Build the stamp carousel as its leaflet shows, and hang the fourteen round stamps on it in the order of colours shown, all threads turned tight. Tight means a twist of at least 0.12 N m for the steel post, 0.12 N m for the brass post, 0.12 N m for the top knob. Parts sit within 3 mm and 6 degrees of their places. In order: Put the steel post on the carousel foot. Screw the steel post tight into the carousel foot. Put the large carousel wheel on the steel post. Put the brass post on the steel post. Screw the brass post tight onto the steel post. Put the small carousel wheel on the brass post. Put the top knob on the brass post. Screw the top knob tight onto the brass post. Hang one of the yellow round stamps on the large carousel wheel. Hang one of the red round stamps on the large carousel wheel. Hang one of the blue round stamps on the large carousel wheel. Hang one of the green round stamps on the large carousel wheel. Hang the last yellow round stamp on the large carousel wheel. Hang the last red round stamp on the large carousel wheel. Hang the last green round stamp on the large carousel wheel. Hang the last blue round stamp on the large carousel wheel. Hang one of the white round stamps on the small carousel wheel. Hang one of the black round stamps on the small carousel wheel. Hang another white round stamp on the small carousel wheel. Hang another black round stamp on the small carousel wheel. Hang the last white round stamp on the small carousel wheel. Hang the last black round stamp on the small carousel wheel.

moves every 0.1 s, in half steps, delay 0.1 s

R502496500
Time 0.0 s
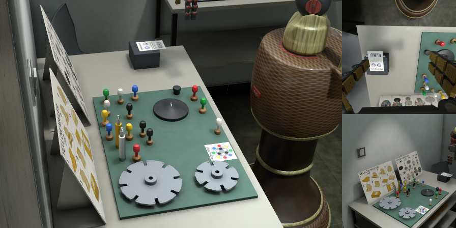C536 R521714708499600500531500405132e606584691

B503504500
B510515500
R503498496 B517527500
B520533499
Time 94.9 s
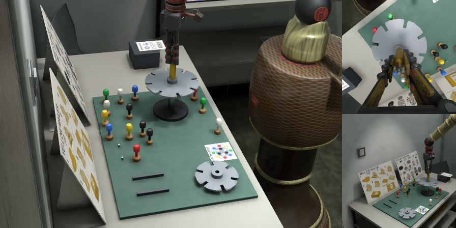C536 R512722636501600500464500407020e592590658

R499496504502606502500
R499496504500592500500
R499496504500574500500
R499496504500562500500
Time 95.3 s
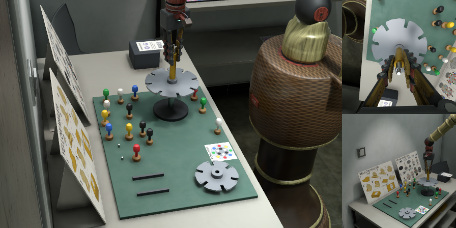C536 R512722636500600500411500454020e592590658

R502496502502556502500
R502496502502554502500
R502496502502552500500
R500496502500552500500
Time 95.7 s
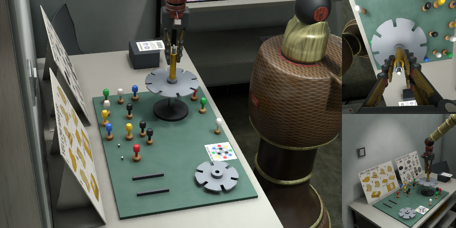C536 R512722636500600500400500493020e593590658

R499496504500552500500
R501496504500554500500
R500496502500554500500
R500496502500550502500
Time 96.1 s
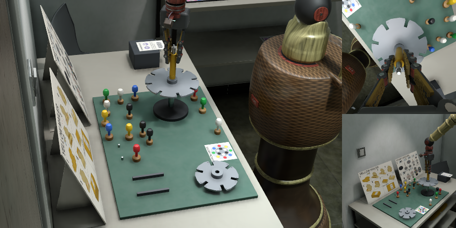C536 R512722636500600500404500528021e592590658

R501496504500532502500
hold
hold
R500496502500502500500
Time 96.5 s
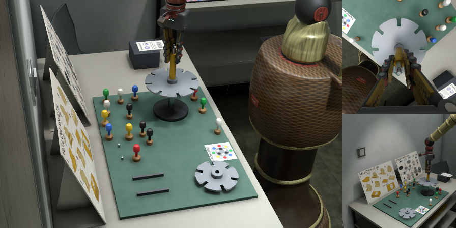C536 R512722636500600500413500549020e592590658

hold
hold
R499496504500500500512
hold
hold
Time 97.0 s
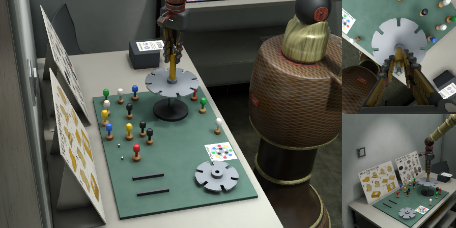C536 R512722636500600500413500550020e592590658

hold
R502496502
hold
hold
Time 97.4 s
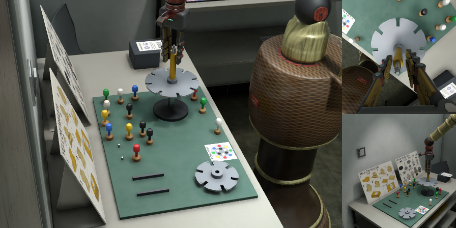C536 R511722636500600500413500550032e592590658

hold
R502490502500498500522
R502474502500492500500
R502448502500484502500
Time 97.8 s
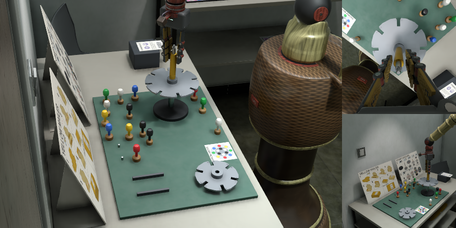C536 R511721636500600500413500549032e593590658

R502418502500476500500
R502400498500470500500
R503396494500466500500
R510424479500464500500
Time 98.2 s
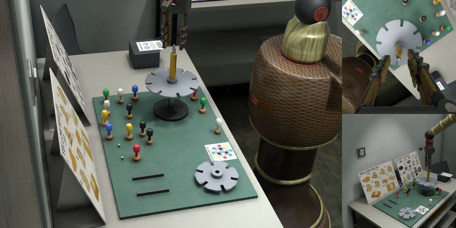C536 R512706636500600500406499533047e599586660

R517462460500464498500
R526506440500464498500
R531538424500464498500
R538556417498464500500
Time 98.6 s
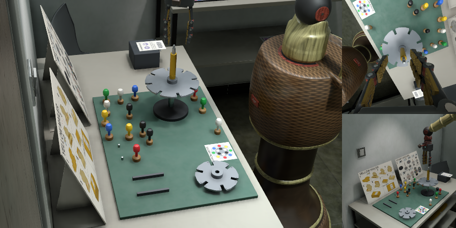C536 R515700627500600501400499509054e604584659

R541564416498464500500
R539562415498466500500
R539562415498466500500
R537562415498466500500
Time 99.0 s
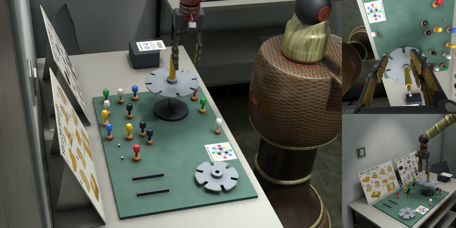C536 R522713609500600501401500485054e601587652

R537562415498466500500
R537562415498466500500
R537562415498464500500
R539564415498464500500
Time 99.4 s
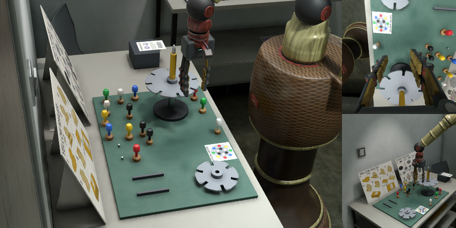C536 R529726592500600501408501462054e596592642

R537562415498466500500
R537562415496466499500
R537562415496466499500
R539562415498464500500
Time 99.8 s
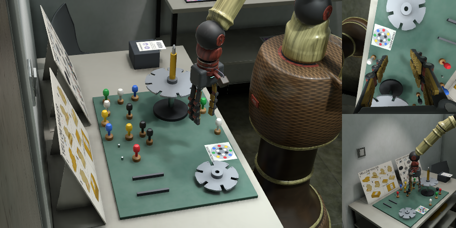C536 R537739574500600501420501440054e592599630

R537562413498464502500
R537562415496466501500
R536560419496468499500
R530550432498472500500
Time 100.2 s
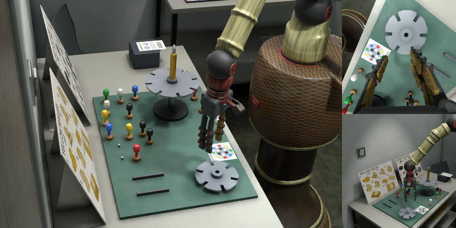C536 R544752556500600501436501423054e591608616

R521534449498480500500
R511518471498488500500
R506504491
hold
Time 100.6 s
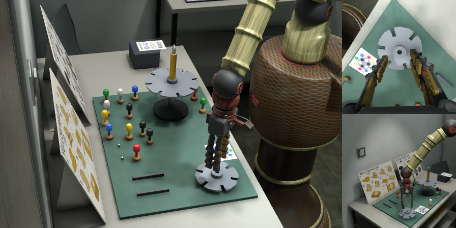C536 R548759547500600501447501415054e590615607

hold
hold
R500506500498500502500
R502518498
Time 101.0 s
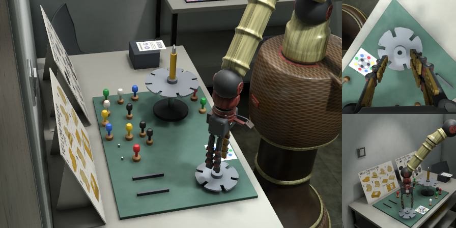C536 R548759547500600501447501415054e590615607

R504536499
R502544498
R502540500
R502528502498500500474
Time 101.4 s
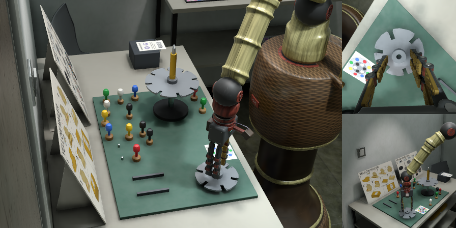C536 R548767546500600500447500415054e589619605

R502512502
R501504504
hold
hold
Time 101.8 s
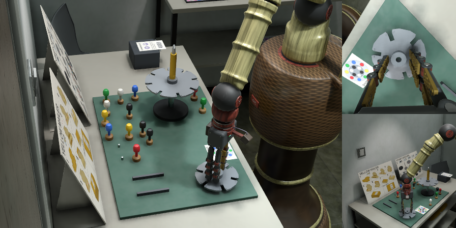C536 R548770546500600499447500415046e587621603

hold
hold
hold
hold
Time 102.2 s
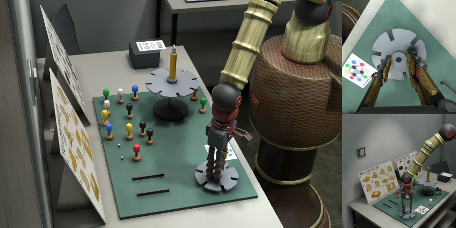C536 R548770546500600499447500415036e587621603

R502480502
R501462504
R496432511
R491414527
R481410552
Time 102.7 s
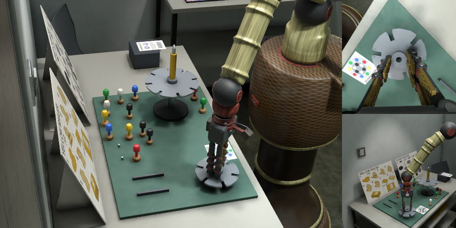C536 R548764547500600499447499415036e589617606

R473418575
R467426588
R465426587
R467428588
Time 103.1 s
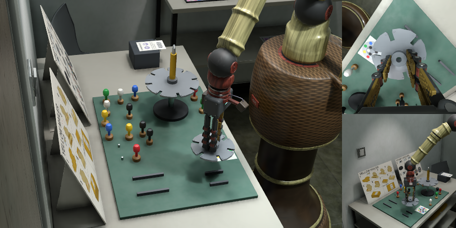C536 R543748559500600498447499415036e591606619

R467428586
R467426588
R465426587
R467426590
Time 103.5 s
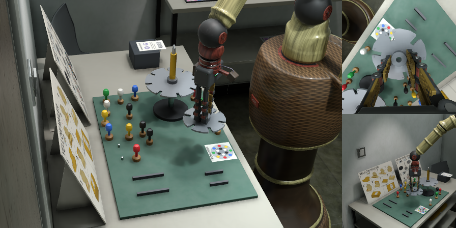C536 R536734576500600499447499415036e594597632

R465428587
R465426587
R465426587
R467426590
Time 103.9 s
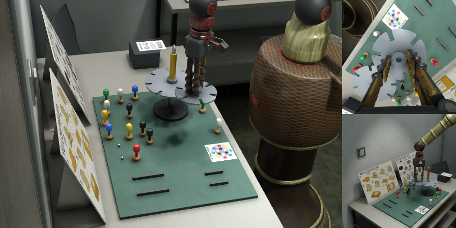C536 R529720594500600499447499415036e599590644

R467428590
R465426587
R465426587
R465426587
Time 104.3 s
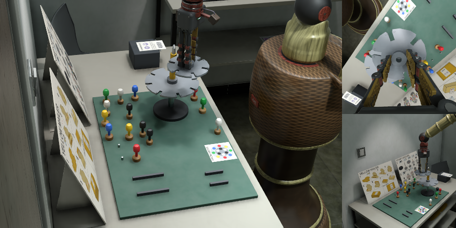C536 R522706611500600499447499415036e603585654

R467432588
R465444585
R468466580
R476508561
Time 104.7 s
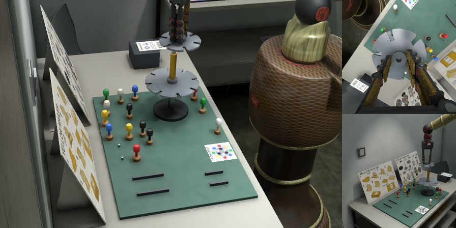C536 R515693628500600499447499415036e607583660

R485544540
R494558521
R499544508
R502522502
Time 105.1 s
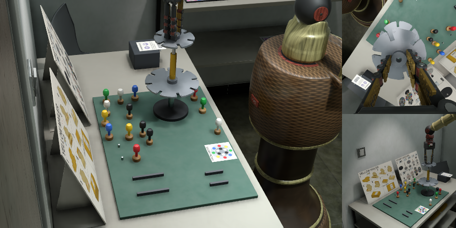C536 R511699637500600500447500415036e603584661

hold
hold
hold
hold
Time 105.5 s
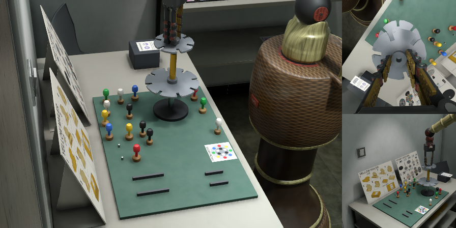C536 R512702637500600500447500415036e602585661

R502500502
R502502502
R502506500
R500506500
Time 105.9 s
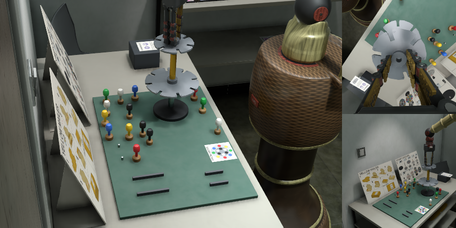C536 R511703637500600500447500415036e601585661

R502508502
R502508502
R504508503
R502508502
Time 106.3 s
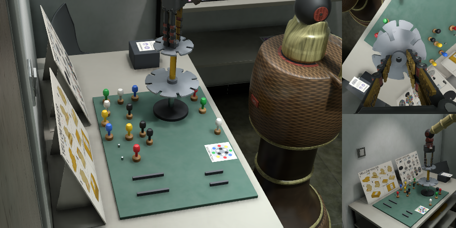C536 R511705636500600500447500415036e600585661

R502508502
R502508502
R502508502
R500510502
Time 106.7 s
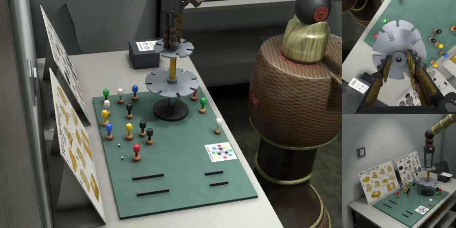C536 R511707636500600500447500415036e599586660

R502508502
R502508502
R502508502
R500508502
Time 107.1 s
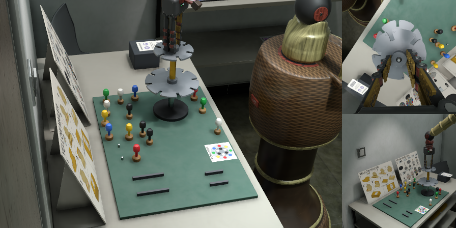C536 R511710636500600500447500415036e598587660

R500508502
R501508504
R501508504
R502496502
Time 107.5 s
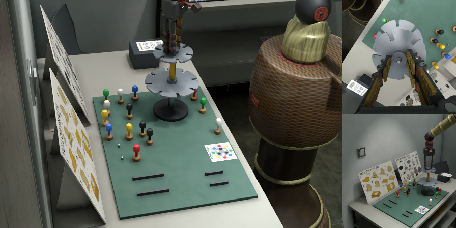C536 R511712636500600500447500415036e597587660

hold
hold
hold
hold
